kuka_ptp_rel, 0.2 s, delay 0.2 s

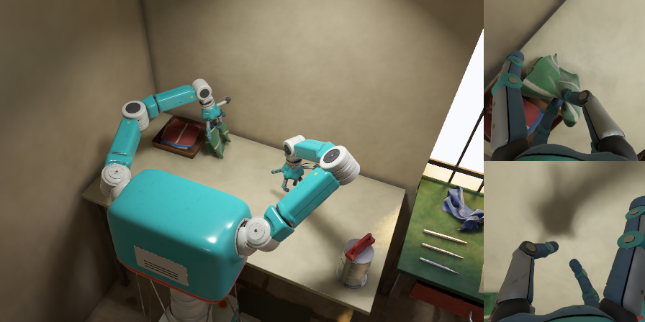R joints 125 61 -123 110 -62 59 75, 442 -239 129, -1 -1 -100, -94 35 1, 27, tips 0 -21 123, 97 0 108, 0 20 123, -96 0 109. L joints 92 45 -72 66 -80 79 -49, 617 174 154, 13 -22 -97, 0 -97 22, 0, tips 0 3 123, 75 0 122, 0 -11 122, -75 0 122. Torso joints 334. Base. Camera -716 -554 1460, 64 29 -71, 41 -91 0

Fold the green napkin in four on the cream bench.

R: GRIP(27.8)
L: PTP_REL {A1 0.72, A2 -0.62, A3 -0.11, A4 2.48, A5 -0.11, A6 0.27, A7 3.33}
